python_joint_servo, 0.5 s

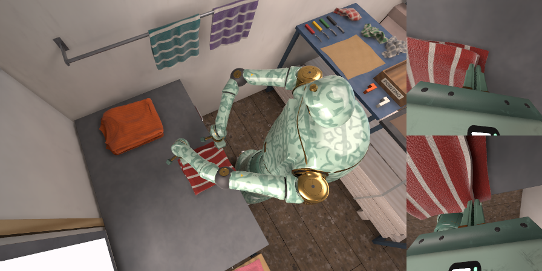R joints 80 12 -109 90 97 -80 69, 408 -15 824, -2 2 -100, 59 -81 -3, 3. L joints 81 4 -109 39 -107 80 50, 584 108 826, -2 2 -100, 59 -81 -3, 3. Torso joints 361. Base. Camera 430 398 1996, 5 -36 -93, -99 -17 1
right.servo_j([1.394, 0.212, -1.899, 1.563, 1.701, -1.388, 1.206])
right.gripper.move(0.003)
left.servo_j([1.407, 0.068, -1.899, 0.676, -1.873, 1.389, 0.865])
left.gripper.move(0.003)
torso.move(0.361)
base.move(0.000, 0.000, 0.000)

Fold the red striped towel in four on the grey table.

right.servo_j([1.379, 0.220, -1.913, 1.534, 1.668, -1.381, 1.187])
right.gripper.move(0.001)
left.servo_j([1.354, -0.034, -1.875, 0.473, -1.849, 1.361, 0.777])
left.gripper.move(0.000)
